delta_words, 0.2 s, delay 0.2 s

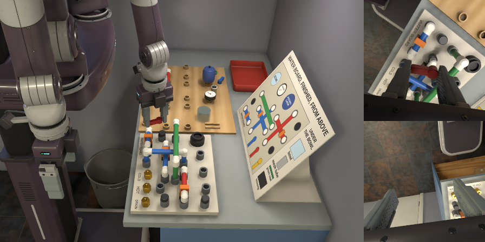R -233 581 522, 0 100 0, -1 0 100, 94. L -55 682 838, 0 100 2, 91 -1 42, 44. Base. Camera 828, 2 63 77, 100 -4 0

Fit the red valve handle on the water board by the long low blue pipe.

R right 0 tipaway 0 L left 20 down 35 near 116 tipnear 1 cw 17 close 10 B500500500
